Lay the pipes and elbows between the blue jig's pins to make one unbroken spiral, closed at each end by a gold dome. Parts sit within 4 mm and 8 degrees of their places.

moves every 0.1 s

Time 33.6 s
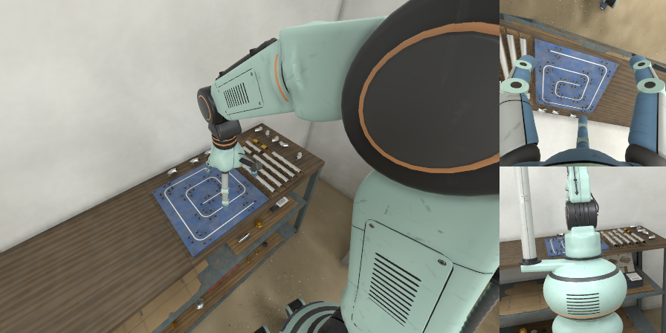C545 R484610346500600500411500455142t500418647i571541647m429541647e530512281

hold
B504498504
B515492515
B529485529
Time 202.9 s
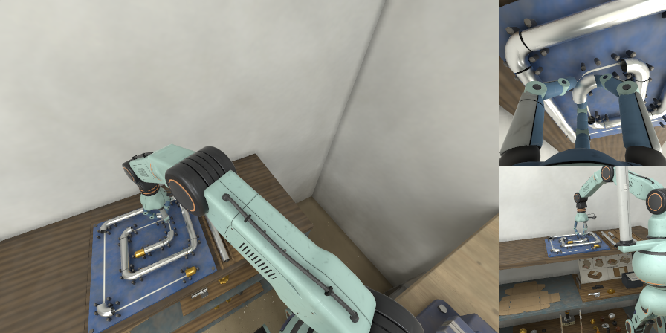C545 R413670355498600493469493405025t500481645i519510646m481510646e476569313

R500511500
R500508500
R500506500
R500504500
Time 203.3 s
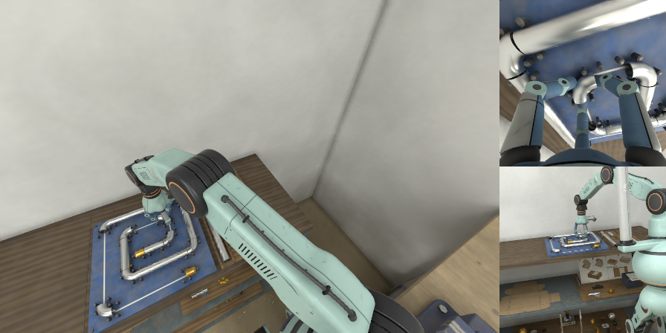C545 R413674355498600493469493405025t500481645i519510646m481510646e476571313

R500502500t500500499i495498498m505498498
Rt500493502i502503500m497503500
Rt500488502i508506501m492506501
Rt500488502i509507501m491507501
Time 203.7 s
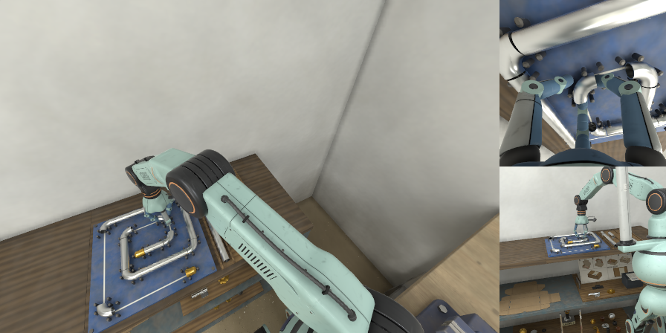C545 R413674355498600493469493405037t500473646i523513646m477513646e476572313

Rt500493501
Rt500496500i503502500m496502500
Rt500498500m499500500
Rt500498500
Rt500498501
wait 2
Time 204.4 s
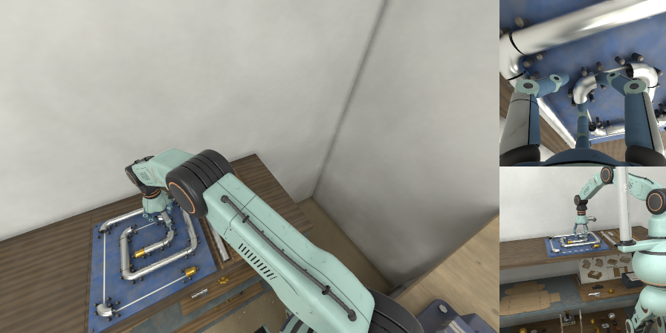C545 R413674355498600493469493405048t500467647i527516646m472516647e476571313

R500495500
R500490500t500499500
R502484502501501500500t500501500
R505480504501504500500
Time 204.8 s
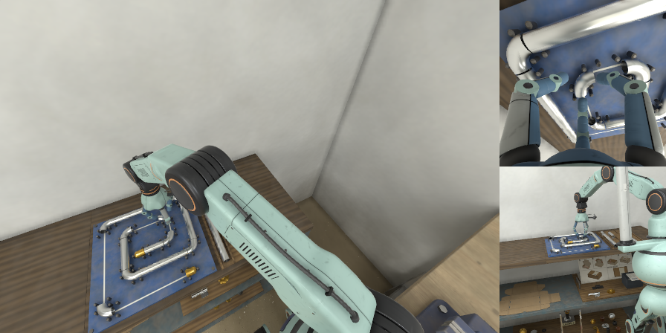C545 R414669355498600494468494406049t500467647i527516646m472516647e477569313

R511478510500509499500t500505499i496497499m505497499
R518480517501514499500t500503500i498499500m502499500
R525488524501520499500t500504499i496497499m504498499
R530496529501525498500t500500501i501500500m499500500
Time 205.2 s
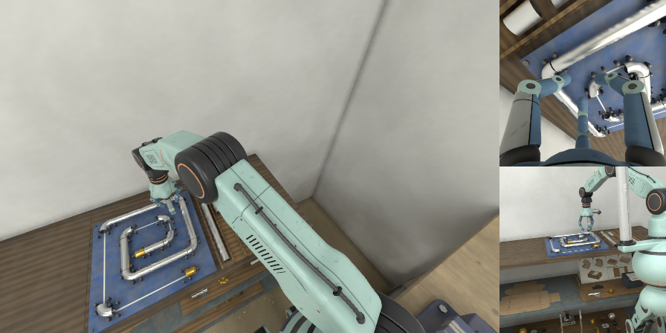C545 R423662364498600495445495416041t500471646i525514646m475514646e482562315

R534501533502527498500t500500501i501500500
R535503534503528498500t500499500i501501501m499501501
R533506531502526499500
R527510525502522499500
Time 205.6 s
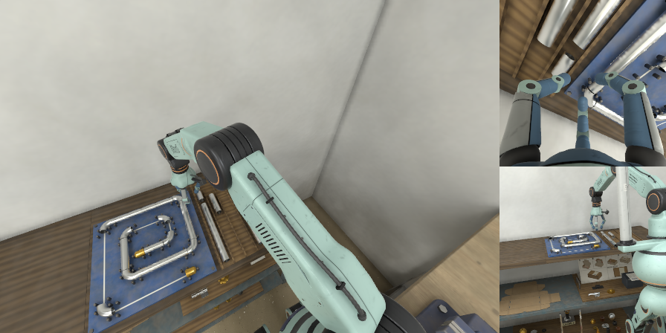C545 R437664377499600499417498444044t500470647i526515647m474515647e489561321

R520511519502516499500
R513508512501510500500
R506504506500505500500
hold
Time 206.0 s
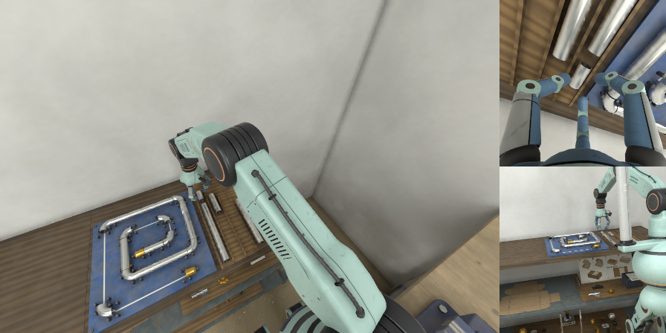C545 R442667382499600500410499456044t500470646i526515647m474515647e491563324

hold
hold
hold
R500505500
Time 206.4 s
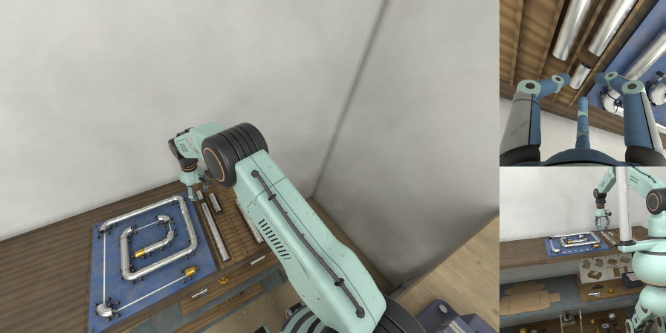C545 R442667382499600500410499456044t500470646i526515647m474515647e491563324

R500510499501499500500
R500512500
R500513500500499500500
R500511500
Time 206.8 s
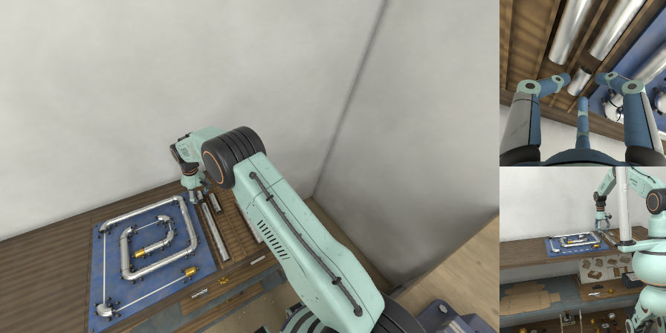C545 R442672382500600500411500455044t500470646i526515647m474515647e490566325

R500508500
R500505500
hold
R500501500
Rt500506500i495497500m506496500
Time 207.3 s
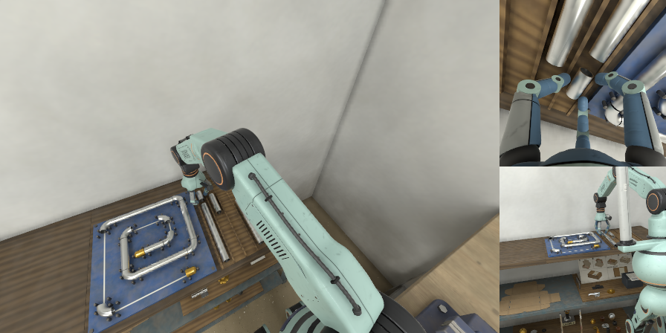C545 R442674382499600500411500455043t500470646i526515647m474515647e490567325

Rt500505500i497498499m503498499
Rt500504499i493496498m506496498
Rt500508497i488493495m511493495
Rt500512495i484491493m515491493
